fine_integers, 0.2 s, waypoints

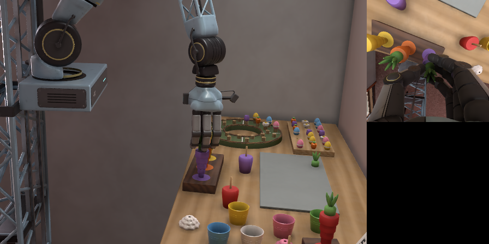R 505 -81 144, 0 -1 -100, 13 -99 1, 20, tips 0 -17 174, 30 8 174, 0 26 179, -30 7 174. Base. Camera 416 -1494 636, 2 96 -29, 100 -1 3
50454,-8096,14355,31289,2050,19,1961,0,-1740,17450,3034,809,17436,0,2551,17901,-3034,678,17365,0,0,0

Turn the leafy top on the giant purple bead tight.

50524,-8009,14246,31445,-1418,8,468,0,-143,16681,3034,845,17401,0,184,17177,-3034,644,17349,-6,1,1
